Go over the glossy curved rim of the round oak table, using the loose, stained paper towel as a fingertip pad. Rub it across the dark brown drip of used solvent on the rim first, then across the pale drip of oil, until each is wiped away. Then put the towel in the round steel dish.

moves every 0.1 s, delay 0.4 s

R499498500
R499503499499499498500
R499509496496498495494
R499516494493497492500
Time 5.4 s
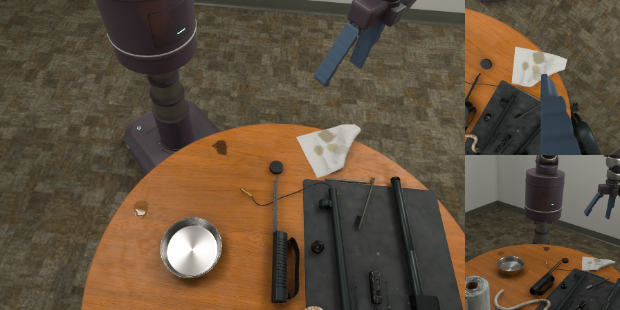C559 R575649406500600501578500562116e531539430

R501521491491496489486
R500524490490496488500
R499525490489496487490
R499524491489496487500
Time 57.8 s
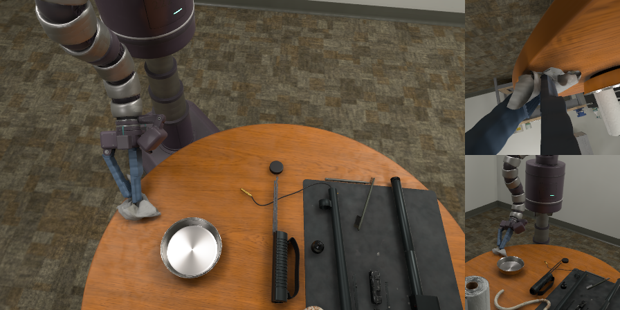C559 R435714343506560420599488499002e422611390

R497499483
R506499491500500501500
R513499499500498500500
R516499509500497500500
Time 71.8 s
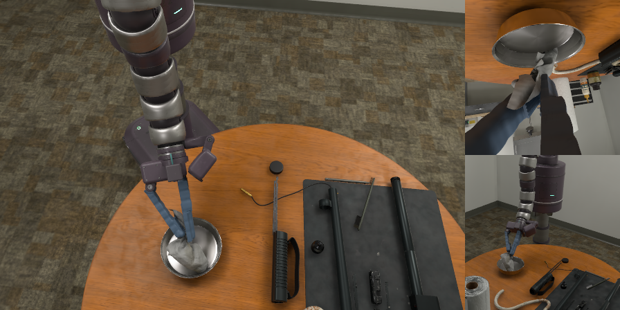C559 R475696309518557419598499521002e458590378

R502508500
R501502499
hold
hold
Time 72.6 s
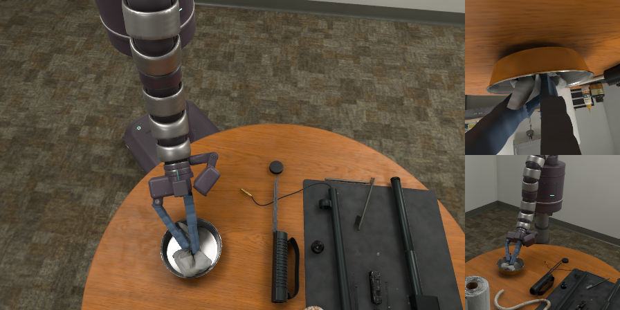C559 R477708307517557419598500521002e464605380

hold
hold
R500498501499500500510
R500497501
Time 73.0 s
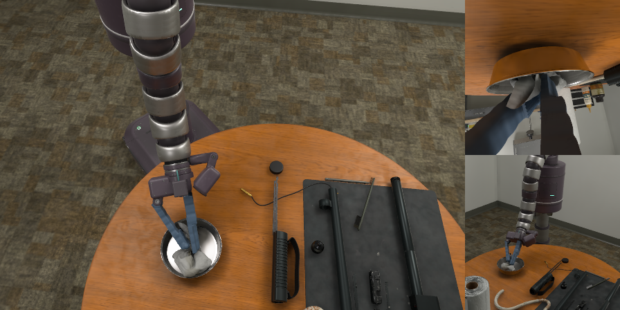C559 R477708307517557420598499521007e464605380

R500496501500500500505
R500491501
R500485501
R500475503
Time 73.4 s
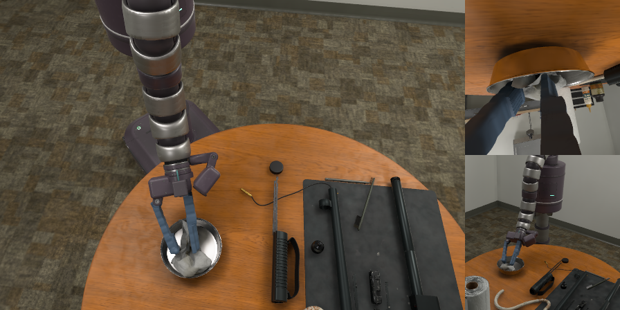C559 R476708307517556419598500521030e464605380

R499466506500500500516
R497460512
R497456515500499500531
R497459519
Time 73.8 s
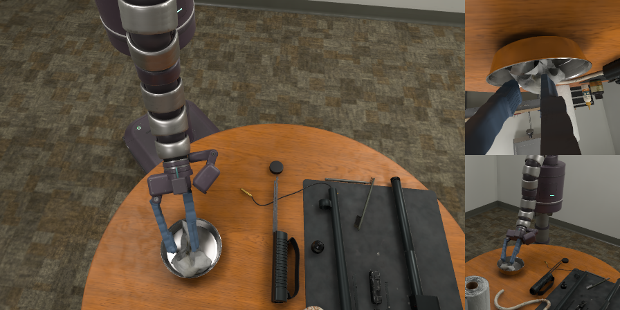C559 R477704307517556419598500521034e463601379

R497465518500499500530e479468505
R498473513e482477505
R498482511
R499490505
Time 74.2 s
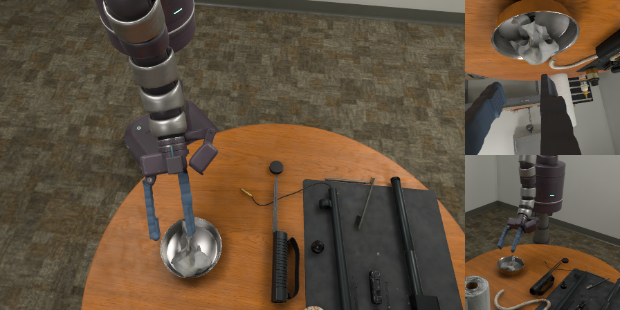C559 R475687312517557419598500521069e457585379

hold
hold
R500499503
hold
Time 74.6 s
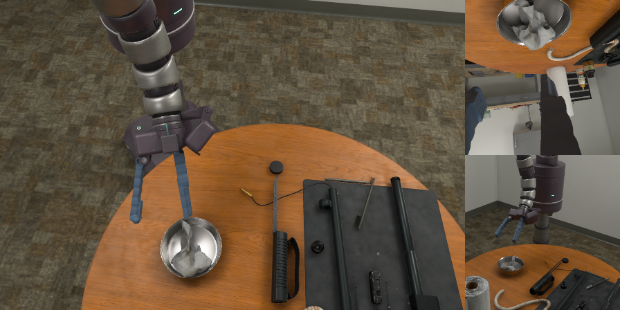C559 R474676317517556419598500521090e450574381

R500499503
R501499503
hold
hold
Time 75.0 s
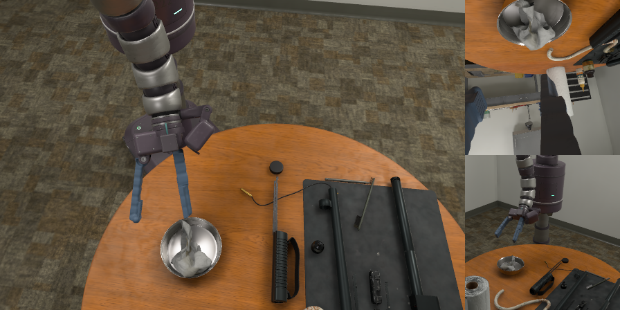C559 R474677317518556419598500521090e450573381

hold
hold
hold
hold
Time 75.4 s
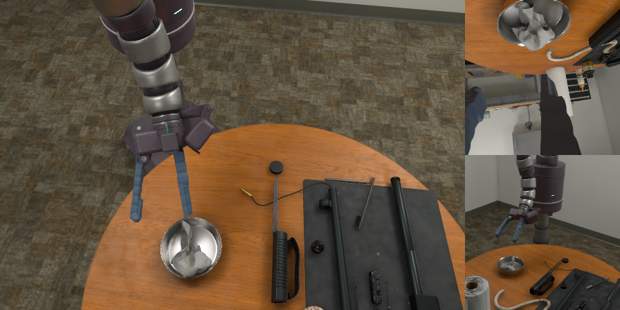C559 R474677318518557419598500521090e450574381

hold
hold
hold
hold
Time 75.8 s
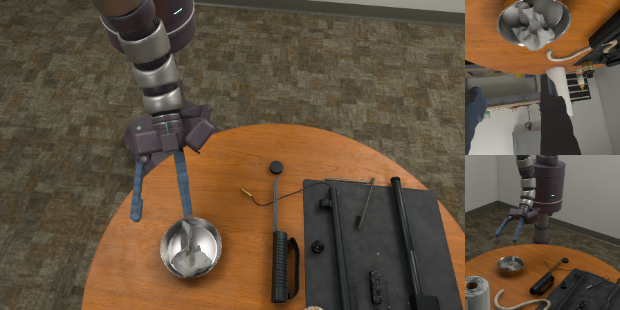C559 R474677318518557419598500521090e450574381

hold
hold
hold
hold
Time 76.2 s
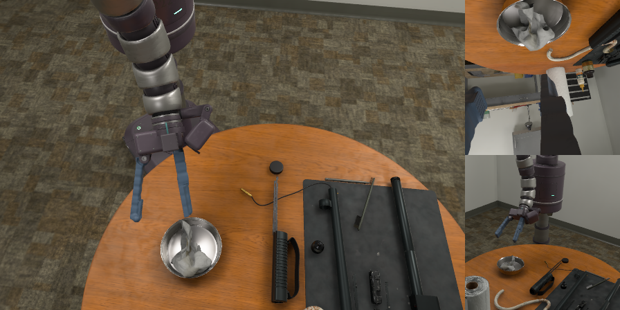C559 R474677318518557419598500521090e450574381

hold
hold
hold
hold
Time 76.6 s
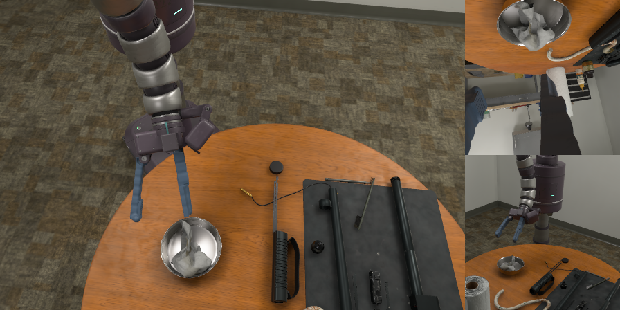C559 R474677318518557419598500521090e450574381

done
